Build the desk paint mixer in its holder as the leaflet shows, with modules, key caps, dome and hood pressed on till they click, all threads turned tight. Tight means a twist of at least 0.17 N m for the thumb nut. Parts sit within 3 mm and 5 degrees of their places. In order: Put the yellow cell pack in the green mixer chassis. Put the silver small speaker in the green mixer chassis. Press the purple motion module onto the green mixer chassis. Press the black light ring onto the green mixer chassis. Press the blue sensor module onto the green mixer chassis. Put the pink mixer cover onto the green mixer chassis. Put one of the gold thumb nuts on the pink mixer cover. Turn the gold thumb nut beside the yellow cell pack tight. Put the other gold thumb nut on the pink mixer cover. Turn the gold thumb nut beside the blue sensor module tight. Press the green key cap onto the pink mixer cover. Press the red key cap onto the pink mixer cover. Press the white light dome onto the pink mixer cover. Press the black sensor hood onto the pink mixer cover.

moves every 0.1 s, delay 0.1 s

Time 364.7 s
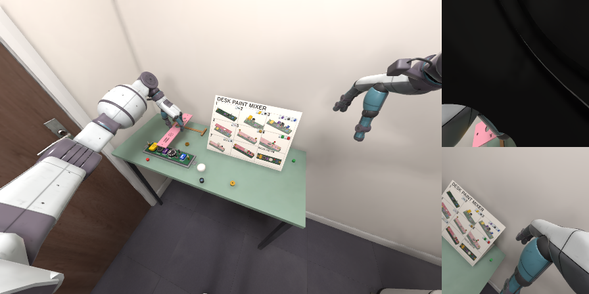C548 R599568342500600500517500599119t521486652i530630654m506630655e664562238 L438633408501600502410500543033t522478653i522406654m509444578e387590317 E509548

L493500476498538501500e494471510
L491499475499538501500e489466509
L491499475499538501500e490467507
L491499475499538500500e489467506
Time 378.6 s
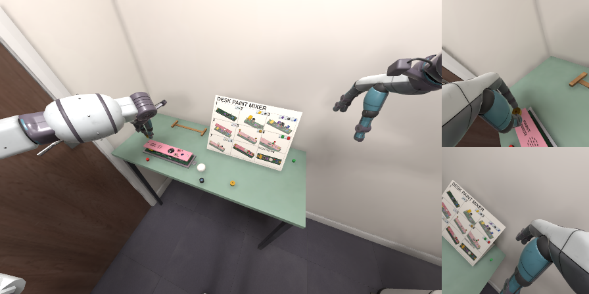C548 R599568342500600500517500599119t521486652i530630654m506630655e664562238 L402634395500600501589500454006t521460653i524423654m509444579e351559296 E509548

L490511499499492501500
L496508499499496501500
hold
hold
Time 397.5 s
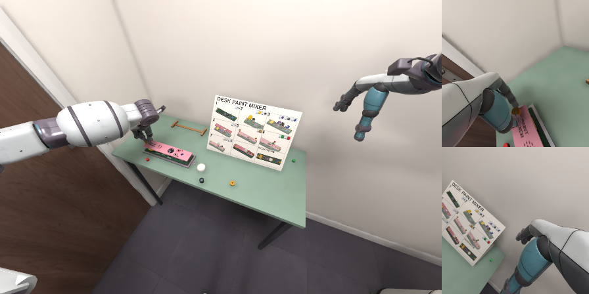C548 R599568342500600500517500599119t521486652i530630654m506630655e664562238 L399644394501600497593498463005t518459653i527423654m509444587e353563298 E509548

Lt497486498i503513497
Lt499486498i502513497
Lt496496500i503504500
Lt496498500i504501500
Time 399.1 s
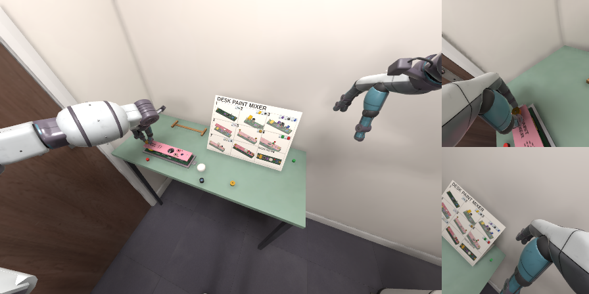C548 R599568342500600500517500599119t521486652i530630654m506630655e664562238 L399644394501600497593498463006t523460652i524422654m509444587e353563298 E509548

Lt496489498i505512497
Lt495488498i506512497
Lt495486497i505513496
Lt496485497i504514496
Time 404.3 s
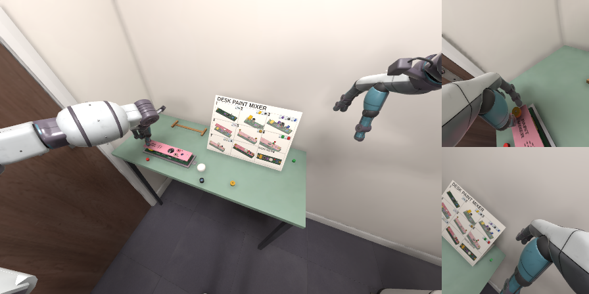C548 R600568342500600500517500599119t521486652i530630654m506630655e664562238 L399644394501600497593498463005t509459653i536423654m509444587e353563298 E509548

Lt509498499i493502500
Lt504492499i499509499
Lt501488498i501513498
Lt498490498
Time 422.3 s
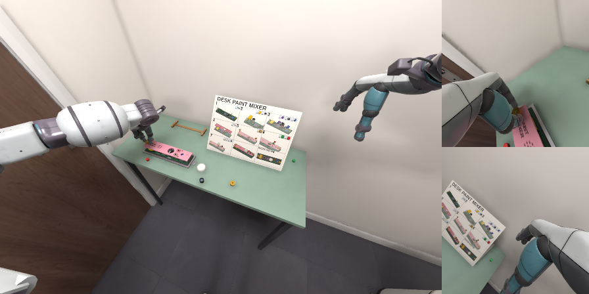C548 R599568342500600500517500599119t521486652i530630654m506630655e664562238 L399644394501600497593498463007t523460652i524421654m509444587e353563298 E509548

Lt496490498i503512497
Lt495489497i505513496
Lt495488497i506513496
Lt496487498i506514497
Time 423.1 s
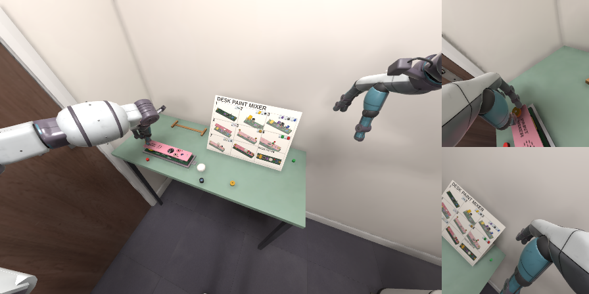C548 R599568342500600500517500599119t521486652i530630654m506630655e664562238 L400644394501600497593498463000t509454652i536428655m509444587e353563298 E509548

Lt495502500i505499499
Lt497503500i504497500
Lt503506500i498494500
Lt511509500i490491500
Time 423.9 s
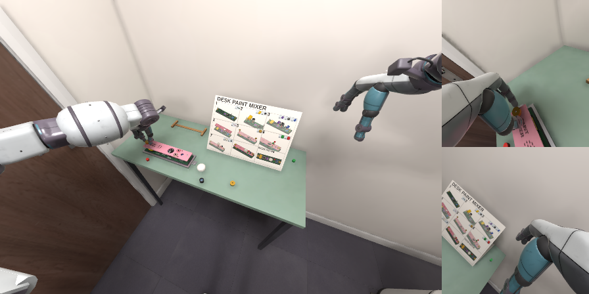C548 R599568342500600500517500599119t521486652i530630654m506630655e664562238 L399644394501600497593498463012t522464653i524419654m509444587e353563298 E509548

Lt501488498i501512498
Lt498490498i501512498
Li502511498
Lt497490498i503511497
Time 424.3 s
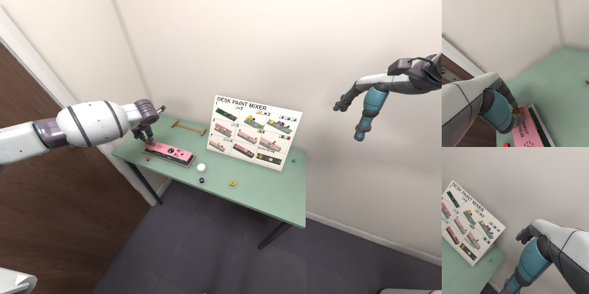C548 R599568342500600500517500599119t521486652i530630654m506630655e664562238 L399644394501600497593498463006t523460652i523422654m509444587e353563298 E509548

Lt496490498i505512497
Lt495489498i506512497
Lt494487498i506513497
Lt495486498i505514497
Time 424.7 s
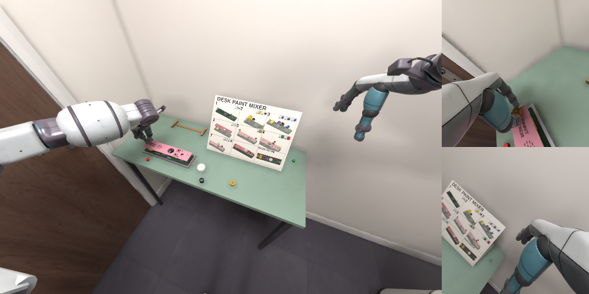C548 R599568342500600500517500599119t521486652i530630654m506630655e664562238 L399644394501600497593498463005t518459653i530423655m509444587e353563298 E509548

Lt497486498i503514497
Lt499486497i501513496
Lt494496499i503503499
Lt492499499i504499500
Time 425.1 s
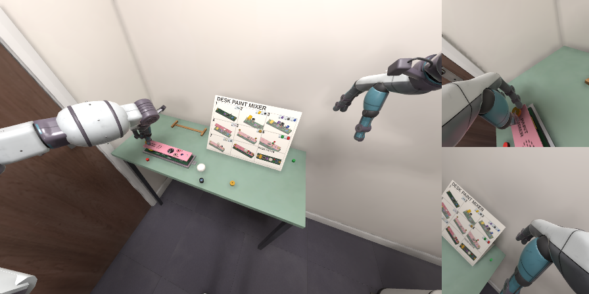C548 R599568342500600500517500599119t521486652i530630654m506630655e664562238 L400644394501600497593498463000t512455653i537429654m509444587e353563298 E509548

Lt492500499i504498500
Lt499504499i500495500
Lt508508500i493492500
Lt515509500i486491500
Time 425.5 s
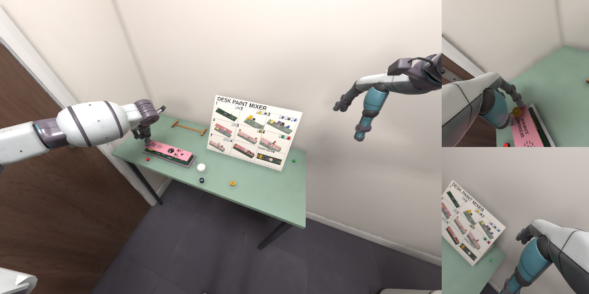C548 R600568342500600500517500599119t521486652i530630654m506630655e665562238 L399644394501600497593498463001t506456652i539426654m509444587e353563298 E509548

Lt516507500i485493500
Lt511501499i490499499
Lt505494499i496507499
Lt502489498i500512498
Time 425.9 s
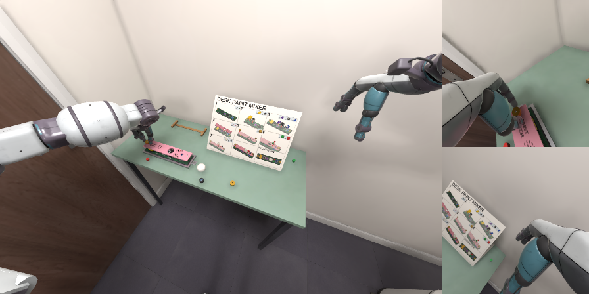C548 R599568342500600500517500599119t521486652i530630654m506630655e664562238 L399644394501600497593498463011t523463652i524419654m509444587e353563298 E509548

Lt499489498i502513498
hold
Lt498490498i503511497
Lt496490498i504511497
Lt495489498i505512497
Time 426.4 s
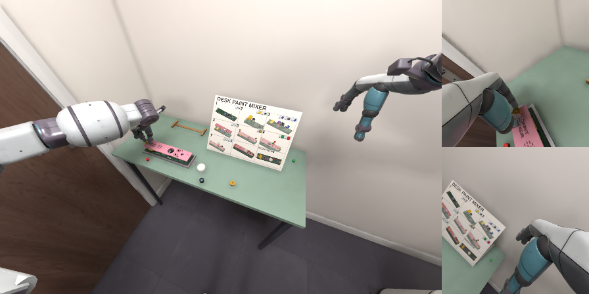C548 R599568342500600500517500599119t521486652i530630654m506630655e664562238 L399644394501600497593498463006t522459652i525422654m509444587e353563298 E509548

Lt494488498i506513497
Lt493487498i505514497
Lt494486497i504515496
Lt496486497i502515496
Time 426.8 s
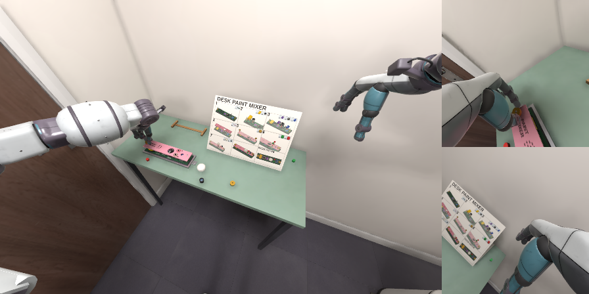C548 R599568342500600500517500599119t521486652i530630654m506630655e664562238 L400644394501600498593498464003t516457653i533424655m509444587e353563298 E509548

Lt499489498i501510497
Lt497493499i501505499
Lt492498499i503499500
Lt490500498i505496500
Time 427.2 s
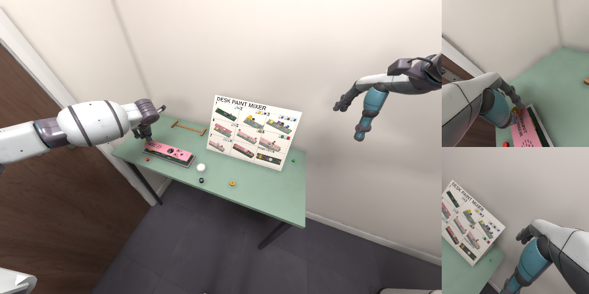C548 R599568342500600500517500599119t521486652i530630654m506630655e664562238 L400644394501600498593498463000t513455654i537431654m509444587e353563298 E509548

Lt494502499i502494500
Lt503506499i495491500
Lt511509500i488491500
Lt515508500i486493500
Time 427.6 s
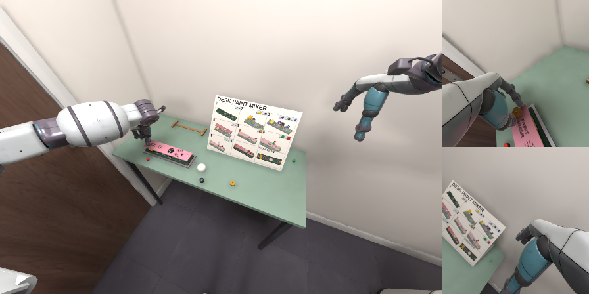C548 R600568342500600500517500599119t521486652i530630654m506630655e664562238 L399644394501600497593498463004t508458652i537423654m509444587e353563298 E509548

Lt499499500i501501500
Lt502501501i497500501m500501504
Lt504502501i496499501m500501506
Lt508503501i493498501m500501505
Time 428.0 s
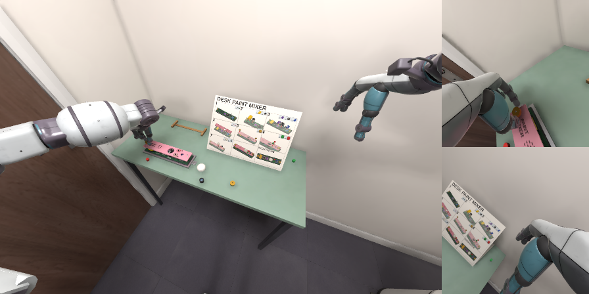C548 R599568342500600500517500599119t521486652i530630654m506630655e664562238 L399644394501600497593498463009t515462653i530420655m509445589e353563298 E509548

L500497500t505505500i496497500
L500492500t501506500i497495500
L500489500
L500490500
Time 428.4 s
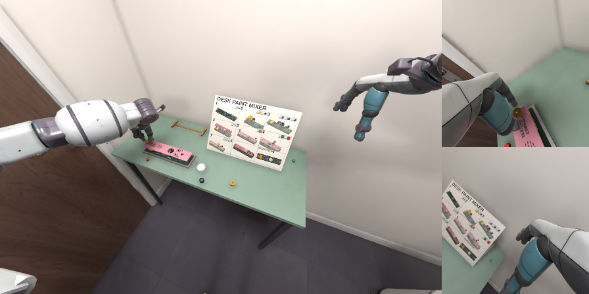C548 R599568342500600500517500599119t521486652i530630654m506630655e664562238 L399642394501600497593498463017t521468653i523415655m509446593e353563298 E509548

L500494500
L500497500
hold
hold
hold
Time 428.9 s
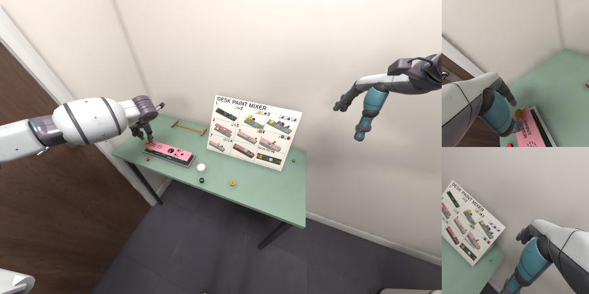C548 R599568342500600500517500599119t521486652i530630654m506630655e664562238 L399640394501600497593498463020t521470653i522414655m509446593e353562297 E509548

Lt500506501i499492501
Lt500520502i499478502
Lt501530501i499467500
Lt501533499i500469498
Lt501526497i501478496
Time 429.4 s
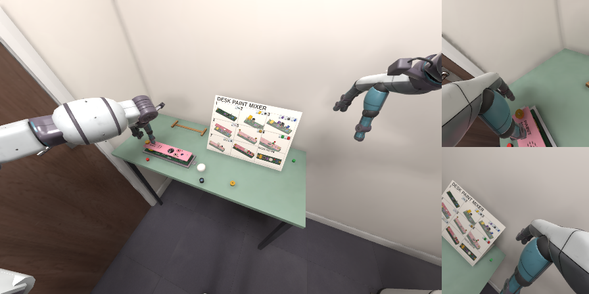C548 R599568342500600500517500599119t521486652i530630654m506630655e664562238 L399640394501600497593498463056t521493655i521387657m509446593e353562297 E509548

Lt500516497
hold
Li500498499
Lt500498501i500502501
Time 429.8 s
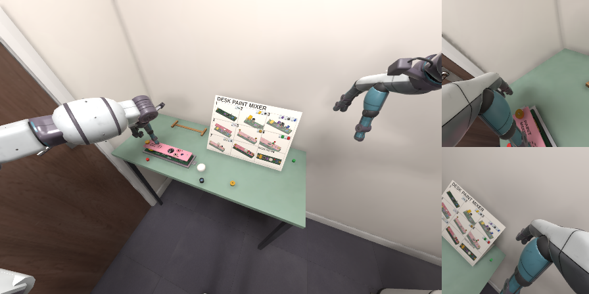C548 R599568342500600500517500599119t521486652i530630654m506630655e664562238 L399640394501600497593498463084t522513652i522371653m509446593e352562297 E509548

Lt500494501i499506501
Lt500490501i499507501
Lt500488501i500509501
Lt500489500i500510500
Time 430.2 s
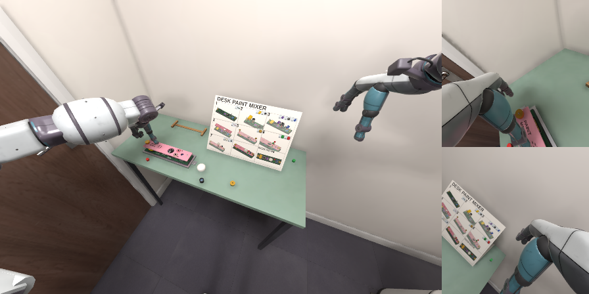C548 R599568342500600500517500599119t521486652i530630654m506630655e664562238 L399640394501600497593498463074t522507653i521379655m509446593e352562297 E509548

Lt500493500i500511500
Li500510500
Lt500500498i500504500
Lt500497500i500504500
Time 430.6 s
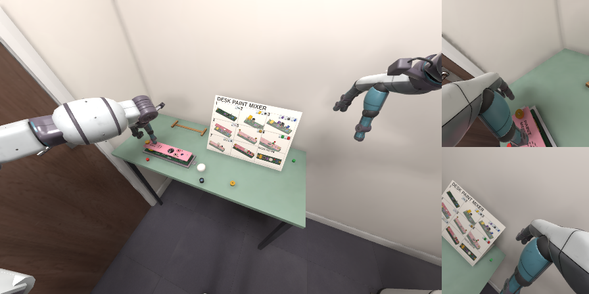C548 R599568342500600500517500599119t521486652i530630654m506630655e664562238 L399640394501600497593498463059t522497654i521391655m509446593e353562297 E509548

Lt500495500
hold
Lt500496500
Lt500499500i500501500
Lt499496500i500506500m500500499
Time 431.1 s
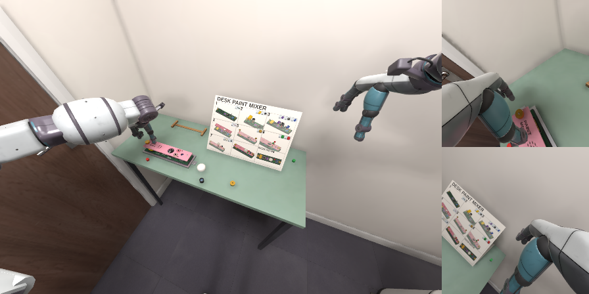C548 R599568342500600500517500599119t521486652i530630654m506630655e664562238 L399640394501600497593498463052t522492653i521394655m509446593e353562297 E509548

Lt500499500i500501500m500500501
Lt500496500i500503495
Lt500495496i500503492m500500501
Lt501491488i500504491
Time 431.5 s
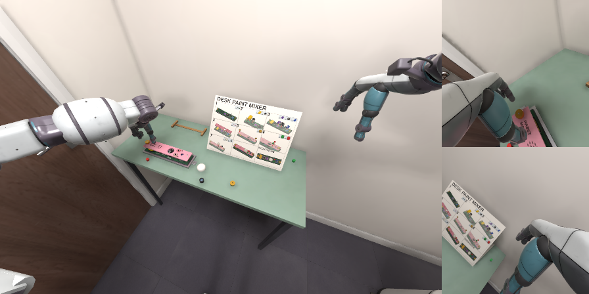C548 R599568342500600500517500599119t521486652i530630654m506630655e664562238 L399640394501600497593498463047t522489653i522399652m509446593e352562297 E509548

Lt500496493i501503492
Lt500499495i501502494
Lt500499496i500501498
Lt501494496i500503501m500500499
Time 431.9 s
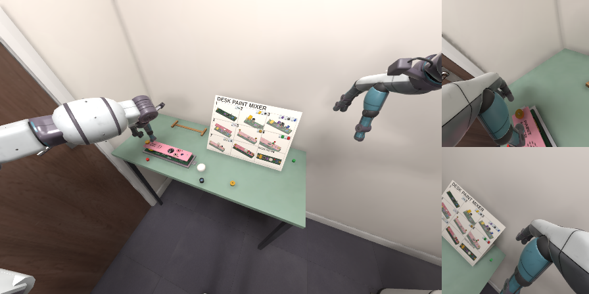C548 R599568342500600500517500599119t521486652i530630654m506630655e664562238 L399640394501600497593498463038t522483645i523403642m509446593e352562297 E509548

L500501500t501498496i501502497
L500505500t502496492i502505492
L499509500t501495492i502507492
L499511500501500500500t501491494i501503496
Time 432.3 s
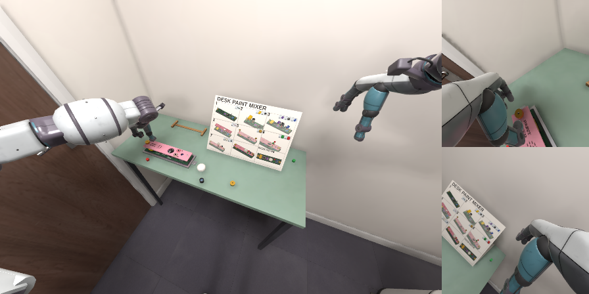C548 R599568342500600500517500599119t521486652i530630654m506630655e664562238 L399641394501600497593498463032t523479639i524407639m509446593e353562297 E509548

L498511500t500497497i500503499
L498511499501499501500t500499499i500504500
L498512499501499501500
L499512500t500498500
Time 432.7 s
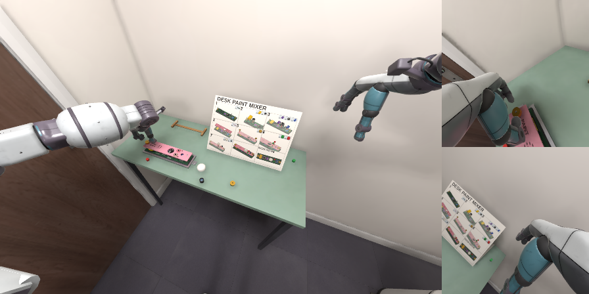C548 R599568342500600500517500599119t521486652i530630654m506630655e664562238 L399645394501600498593499464023t524473633i525412635m509446593e353564297 E509548

L499510500501500500500t500499500
L500505500t500496499i500503499m500500499
Lt500499500i500499500m500500501
Li500501500
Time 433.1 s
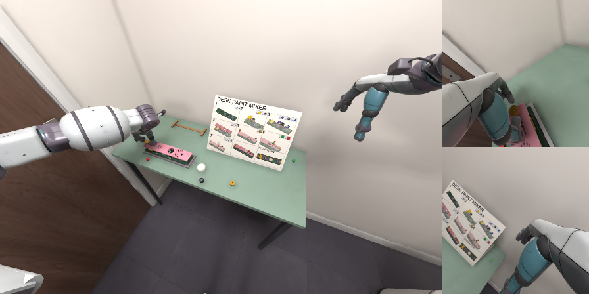C548 R599568342500600500517500599119t521486652i530630654m506630655e664562238 L398649394500600500593500464019t524471633i525416635m509446592e353566297 E509548

Lt500499501i500499501m500500501
hold
Li500499500
hold
L500501500
hold
L500501500501501500500t500496500i500504500
Lt500495500i500505500
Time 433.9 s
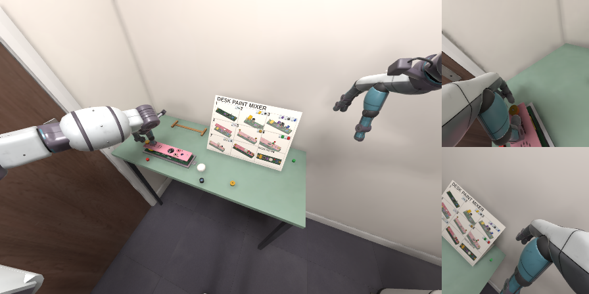C548 R599568342500600500517500599119t521486652i530630654m506630655e664562238 L398649394500600500593500464019t524469633i525414635m509446593e353566297 E509548

hold
Li501505500
Li501505500
Lt500504500i501505500
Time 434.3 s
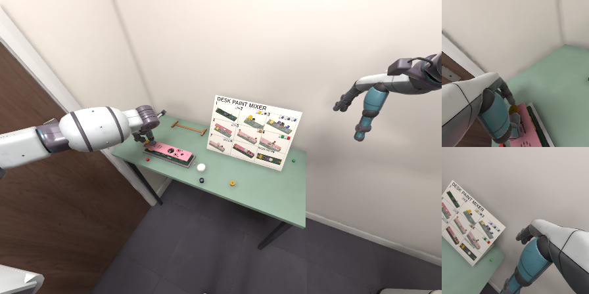C548 R599568342500600500517500599119t521486652i530630654m506630655e664562238 L398649394500600500593500463011t524465634i526420635m509446593e353566297 E509548

Li500505500
Li500505500
Lt500495498i500503498m500500499
Lt501487496i502509495m500500496
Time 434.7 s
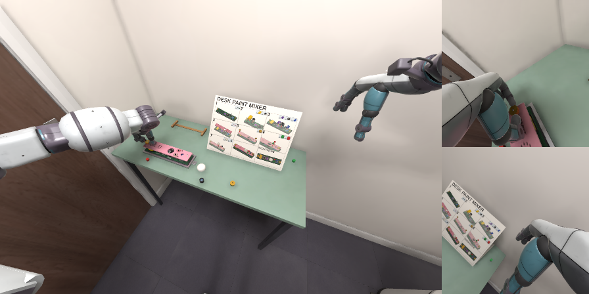C548 R599568342500600500517500599119t521486652i530630654m506630655e664562238 L398649394500600500593500463012t524468634i527426636m509446593e353566297 E509548

Lt502481493i503514492
Lt501487495i502511494m500500496
Lt501487496i502512494m500500496
Lt501486495i502514493m500500496
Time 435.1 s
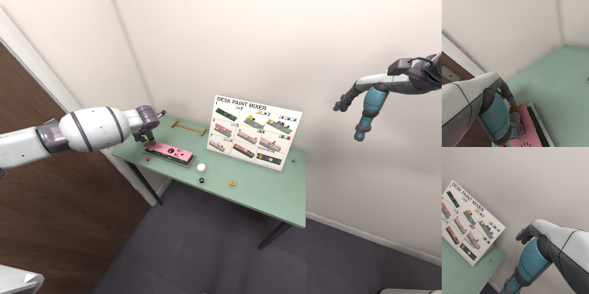C548 R599568342500600500517500599119t521486652i530630654m506630655e664562238 L398649394500600501593500463008t524464633i527425635m509445589e353566297 E509548

Lt502484494i503516492m500500496
Lt503482492i504518490m500500496
Lm500500496
L500501501500501500500t502481492i502519489m500500496
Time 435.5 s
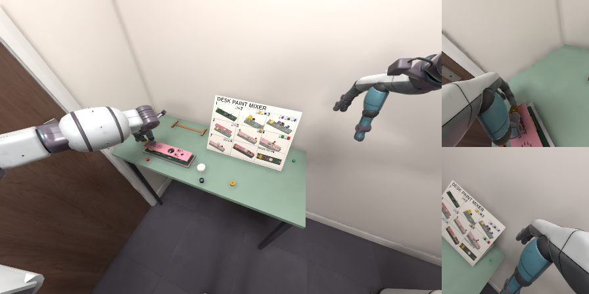C548 R599568342500600500517500599119t521486652i530630654m506630655e664562238 L398649394500600501593500463007t525463633i531426636m509445583e353566297 E509548

L500501501499507500500i497517490m500500496
L500501502499513500500e493492494
L499501501499516500500t503482492m500499498
L498501499500517500500
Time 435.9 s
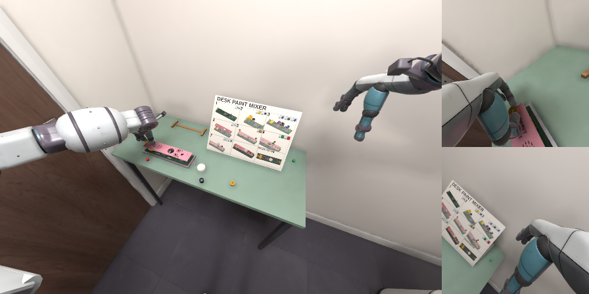C548 R599568342500600500517500599119t521486652i530630654m506630655e664562237 L398649394500600500588500453007t523463633i527426636m509445579e352564295 E509548

L498501499500518500500
L498501499500518500500
L499501500500518500500
L499501500500518500500
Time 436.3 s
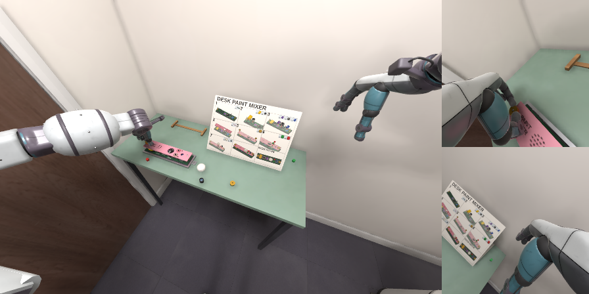C548 R599568342500600500517500599119t521486652i530630654m506630655e664562238 L398649394499600500574500433007t527463633i527426636m509444578e348562291 E509548

L498501500500518500500
L498501500501518500500
L498501500501518500500
L499501500500518500500
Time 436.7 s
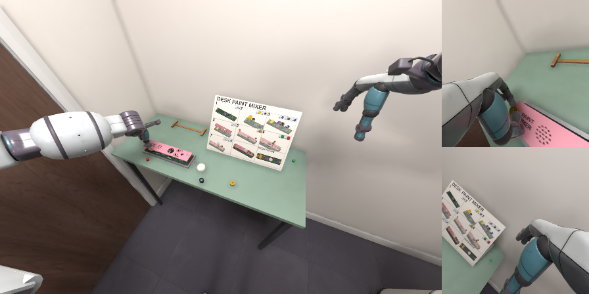C548 R599568342500600500517500599119t521486652i530630654m506630655e664562238 L398649394499600500556500417007t528463633i527426636m509444578e344560286 E509548

L498501500500518500500
L498501500501518500500e492491488
L498501500501514499500
L498501500501509499500
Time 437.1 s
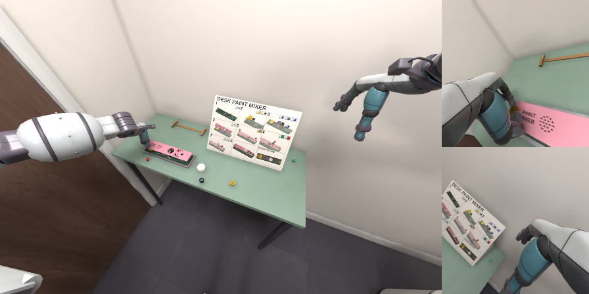C548 R599568342500600500517500599119t521486652i530630654m506630655e664562238 L398649395499600500535500407007t529463633i527426636m509444578e341558282 E509548

L499501500500507500500t497481492i504518489
L499501500500507500500
L499501500501507500500
L499501500501506500500
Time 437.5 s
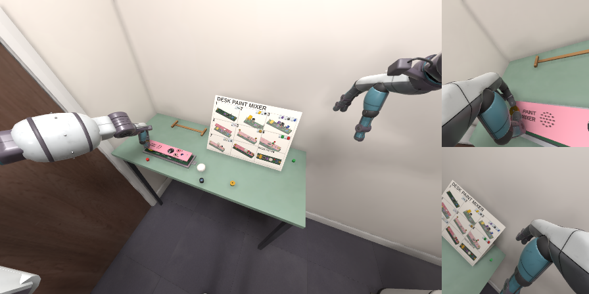C548 R599568342500600500517500599119t521486652i530630654m506630655e664562238 L398649395500600499527499404007t529463634i527426636m509444578e340556281 E509548

L499501500501506500500t495482491i504519488
L498501500500507500500
L498501500500507500500
L499501500501507500500
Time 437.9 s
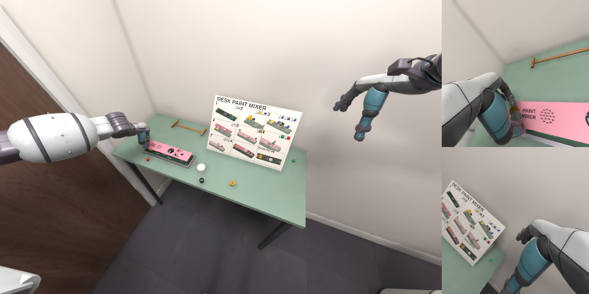C548 R599568342500600500517500599119t521486652i530630654m506630655e664562238 L398649395500600499519500402007t529463634i527426636m509444578e340556279 E509548

L499501500501507500500
L498501500501507500500
L498501500500506500500
L498501500500506500500
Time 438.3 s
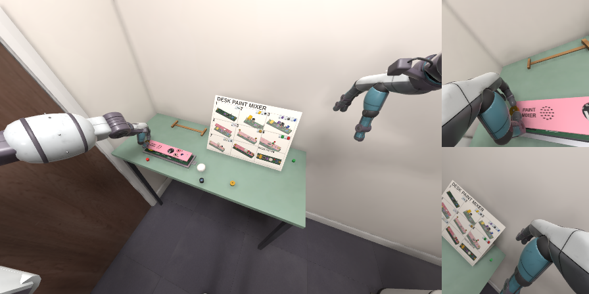C548 R599568342500600500517500599119t521486652i530630654m506630655e664562238 L398649395500600500511500401007t529463633i528426636m509444578e339555278 E509548

L498501500500507500500
L498501500500507500500
L499500500500499500500t493482492
hold
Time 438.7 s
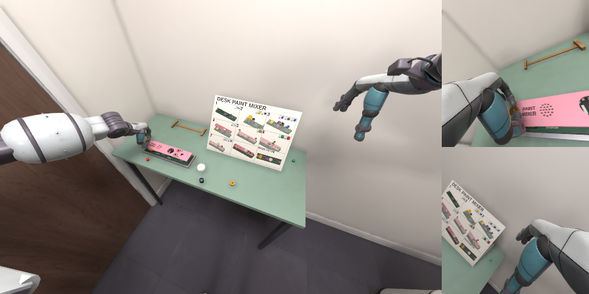C548 R599568342500600500517500599119t521486652i530630654m506630655e664562238 L398649395499600500504500400007t530463634i528426636m509444578e339555278 E509548

hold
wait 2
L500500500500500500500
hold
hold
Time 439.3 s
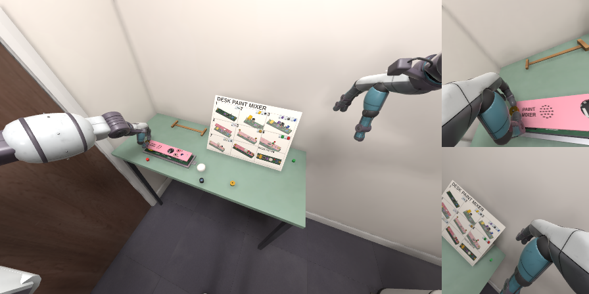C548 R599568342500600500517500599119t521486652i530630654m506630655e664562238 L399649395499600500509500400007t529463634i528426636m509444578e339555278 E509548

hold
L500500500500500500500
hold
hold
hold
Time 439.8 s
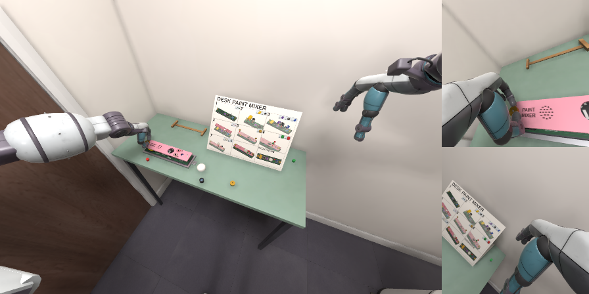C548 R599568342500600500517500599119t521486652i530630654m506630655e664562238 L399649395499600499510499401007t528463634i528426636m509444578e339555279 E509548

Lt497483492
L499500500t497492497i501510495
L499500500501503500500t500501500i500501500
L498500500i500499500
Lt500501500
Lt499501500i500498500
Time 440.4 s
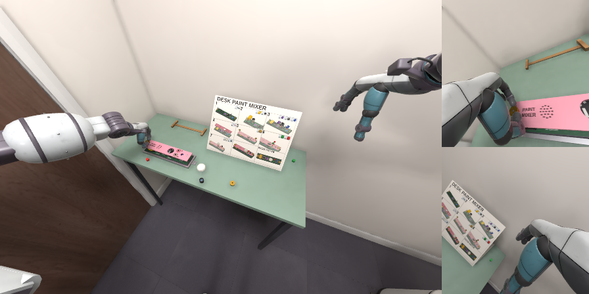C548 R599568342500600500517500599119t521486652i530630654m506630655e664562238 L398649395499600500508500400009t528464634i527425636m509444578e339555278 E509548

Lt499502500i500498500
Lt499505500i499494500m500500502
Lt497509499i498489499m500501507
Lt497509501i498490499
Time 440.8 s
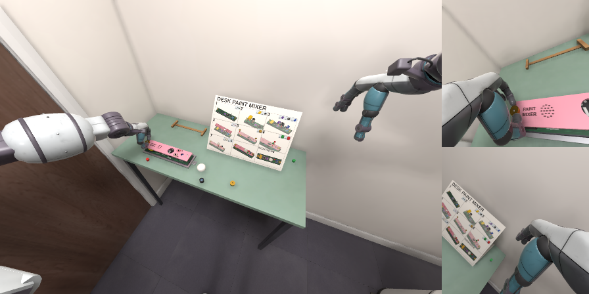C548 R599568342500600500517500599119t521486652i530630654m506630655e664562238 L398649395499600500507500400015t527468634i527421636m509444579e339555278 E509548

Lt498503499m500500507
Lt499498500m500500507
Lt499496499m500500507
hold
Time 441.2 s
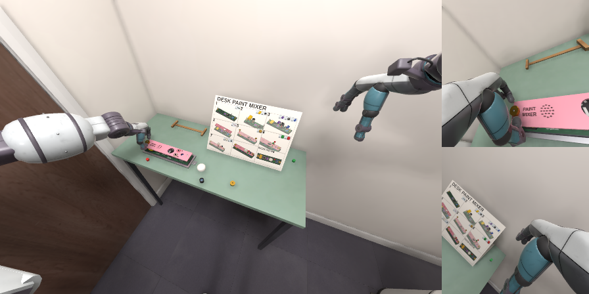C548 R599568342500600500517500599119t521486652i530630654m506630655e664562238 L398649395499600500507500400023t525472634i525413636m509445589e339555278 E509548

Li500501500
hold
L500499500
hold
hold
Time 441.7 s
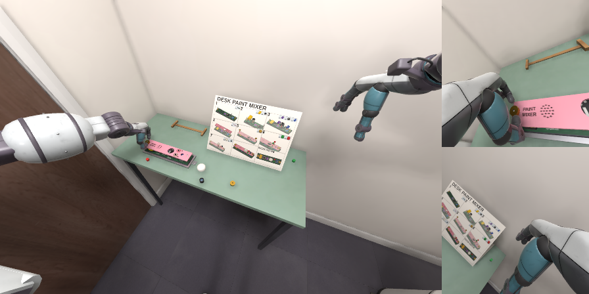C548 R599568342500600500517500599119t521486652i530630654m506630655e664562238 L398649395499600500507500400020t524470633i525414635m509445592e339555278 E509548

hold
L500496500t500502500i500498500
L500493500t500506500i499494500
L500491500i499494500
L501493500
